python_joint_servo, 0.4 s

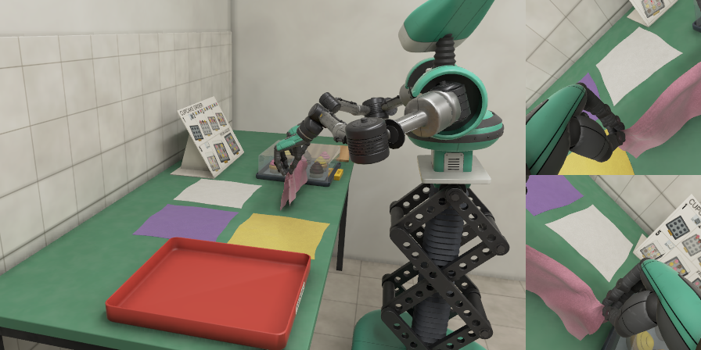R joints 57 43 -61 119 34 -82 57, 490 -85 138, 3 1 -100, 99 14 3, 0, tips 16 35 122, 21 46 124, 4 46 125, -13 47 122, -28 49 109. L joints 75 51 -80 121 41 -74 68, 486 108 138, 3 -2 -100, -99 10 -3, 0, tips 17 -34 123, 21 -47 124, 7 -46 124, -12 -47 122, -27 -49 109. Torso joints 277. Base. Camera 205 1543 585, 23 -92 -30, -97 -25 2
right.servo_j([0.999, 0.745, -1.066, 2.073, 0.594, -1.428, 0.996])
right.gripper.move(0.000)
right.move_thumb(0.016, 0.035, 0.122)
right.move_index(0.021, 0.046, 0.124)
right.move_middle(0.004, 0.046, 0.125)
right.move_ring(-0.013, 0.047, 0.122)
right.move_little(-0.028, 0.049, 0.109)
left.servo_j([1.310, 0.895, -1.401, 2.109, 0.718, -1.284, 1.179])
left.gripper.move(0.000)
left.move_thumb(0.017, -0.034, 0.123)
left.move_index(0.021, -0.047, 0.124)
left.move_middle(0.007, -0.046, 0.124)
left.move_ring(-0.012, -0.047, 0.122)
left.move_little(-0.027, -0.049, 0.109)
torso.move(0.277)
base.move(0.000, 0.000, 0.000)

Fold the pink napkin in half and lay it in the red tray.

right.servo_j([1.056, 0.733, -1.026, 2.087, 0.665, -1.502, 0.987])
right.move_thumb(0.019, 0.065, 0.108)
right.move_index(0.018, 0.027, 0.113)
right.move_middle(0.005, 0.036, 0.119)
left.servo_j([1.361, 0.897, -1.356, 2.127, 0.798, -1.340, 1.153])
left.move_thumb(0.020, -0.067, 0.107)
left.move_index(0.018, -0.027, 0.114)
left.move_middle(0.005, -0.038, 0.119)
